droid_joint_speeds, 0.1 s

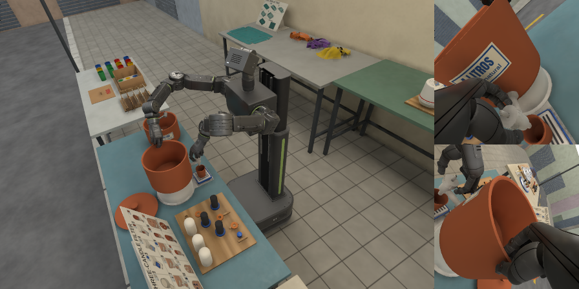R joints 104 33 -100 84 120 -52 -55, 581 -47 984, 29 2 -96, -6 100 1, 0, tips 13 30 104, 20 43 106, 5 43 105, -9 36 47, -18 35 43. L joints 121 18 -123 133 65 -75 131, 406 47 890, -1 -1 -100, -98 -22 2, 38, tips 13 -14 104, 20 -65 106, 5 -65 105, -8 -34 52, -18 -33 47. Torso joints 634. Base. Camera 632 1046 1858, -25 -71 -66, -90 42 -11

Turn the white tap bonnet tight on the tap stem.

[0.00, 0.00, 0.00, 0.00, 0.00, 0.00, 0.00, 1.00, 0.000, 0.000, 0.000, 0.000, 0.000, 0.000, 0.000, 0.000, 0.000, 0.000, 0.000, 0.000, 0.000, 0.000, 0.000, 0.52, -0.87, -0.44, -0.72, 1.64, 0.30, 0.90, 0.59, -0.002, -0.023, 0.000, 0.000, 0.010, 0.000, 0.000, 0.000, 0.000, 0.001, 0.001, 0.027, 0.004, -0.002, 0.016, 0.000, 0.000, 0.000, 0.00]
